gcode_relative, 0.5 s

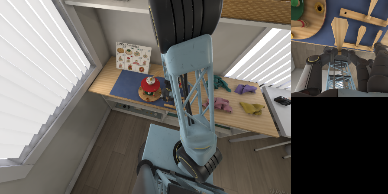R 472 140 122, 2 -8 -100, 15 -98 8, 7, tips 0 -16 175, 30 108 169, 0 14 177, -30 108 169. Base. Camera 5 221 899, 49 13 -86, 26 -96 0

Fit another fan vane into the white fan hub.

G91 G1 X11.7 Y41.2 Z87.0 A0.4 B-1.2 C45.6 S0.0
M100 (index) 0.0 -8.5 4.5
M100 (middle) 0.0 -1.0 -0.5
M100 (ring) 0.0 -8.5 4.5
